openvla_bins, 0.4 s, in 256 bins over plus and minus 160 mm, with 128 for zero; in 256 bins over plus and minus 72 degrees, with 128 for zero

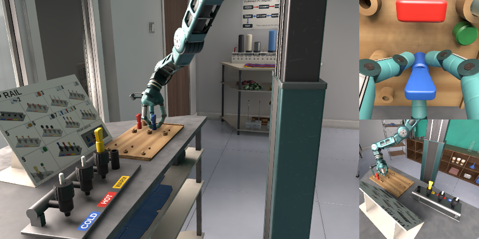R -112 21 1352, 3 96 29, 73 -22 64, 18, tips 0 -16 153, 15 9 153, -16 9 153. Base. Camera 439, -3 -96 -29

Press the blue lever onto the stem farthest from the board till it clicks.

128 120 126 128 128 128 60 128 156 108 97 110 98 159 110 100 128 128 128
